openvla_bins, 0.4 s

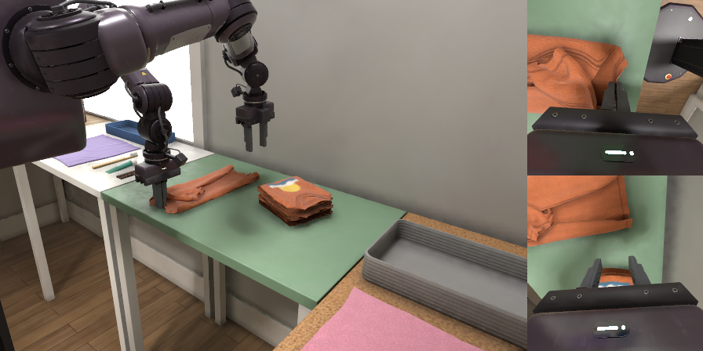R -22 -91 1126, 2 90 43, 70 -32 64, 46. L -279 75 1038, -3 93 37, -63 27 -72, 2. Base. Camera 482, 2 -93 -38

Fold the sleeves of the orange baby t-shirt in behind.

128 128 128 128 128 128 107 114 133 112 128 128 128 2 128 128 128
